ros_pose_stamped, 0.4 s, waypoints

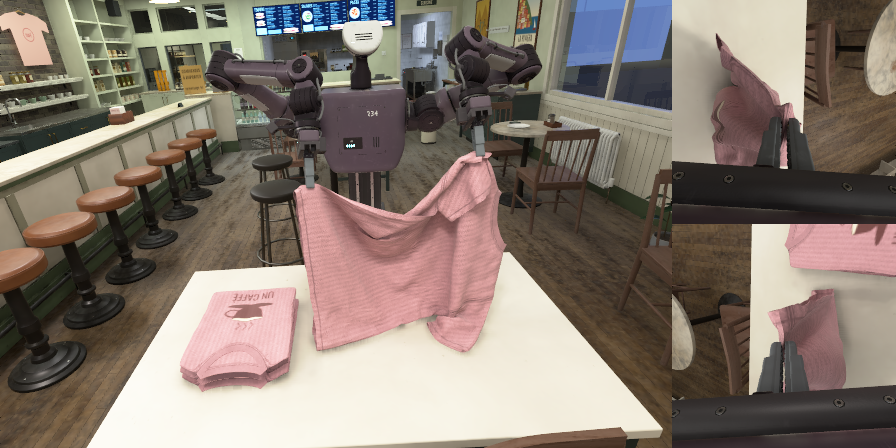R 514 -134 449, 44 3 -90, -87 -25 -44, 2. L 476 286 496, 49 3 -87, 87 -5 49, 6. Base. Camera 1416 6 752, -90 -8 -42, -6 100 -7
right_pose: {position: {x: 0.5136, y: -0.1338, z: 0.4487}, orientation: {x: -0.770, y: 0.595, z: -0.172, w: 0.151}}
right_gripper: {position: 0.0023}
left_pose: {position: {x: 0.4761, y: 0.2856, z: 0.4962}, orientation: {x: 0.698, y: 0.670, z: 0.194, w: 0.163}}
left_gripper: {position: 0.0060}
base: {forward: 0.0000, left: 0.0000, turn_left: 0.000}

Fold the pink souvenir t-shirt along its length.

right_pose: {position: {x: 0.5176, y: -0.1690, z: 0.5247}, orientation: {x: -0.736, y: 0.625, z: -0.186, w: 0.180}}
right_gripper: {position: 0.0019}
left_pose: {position: {x: 0.4819, y: 0.2895, z: 0.5473}, orientation: {x: 0.678, y: 0.683, z: 0.205, w: 0.179}}
left_gripper: {position: 0.0043}
base: {forward: 0.0000, left: -0.0001, turn_left: 0.000}
